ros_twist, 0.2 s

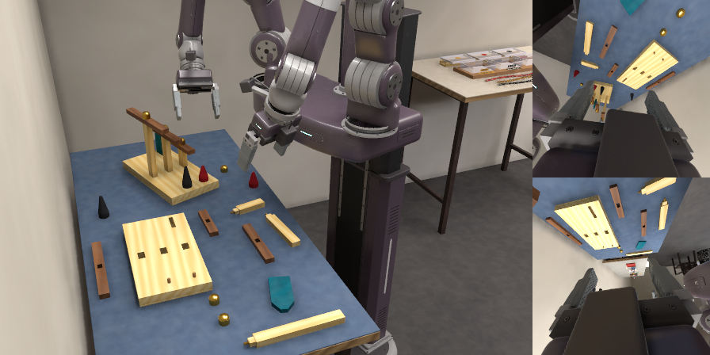R 278 -240 293, 29 62 -73, -94 34 -8, 94. L 337 141 334, 4 -43 -90, 99 11 -1, 94. Base. Camera 934 982 845, -51 -71 -48, -81 59 -1

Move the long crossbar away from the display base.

right_twist: {linear: {x: 0.000, y: 0.000, z: 0.000}, angular: {x: 0.00, y: 0.00, z: 0.00}}
right_gripper: {position: 0.094}
left_twist: {linear: {x: 0.000, y: 0.000, z: 0.000}, angular: {x: 0.00, y: 0.00, z: 0.00}}
left_gripper: {position: 0.094}
cmd_vel: {linear: {x: 0.179, y: -0.074}, angular: {z: -0.06}}
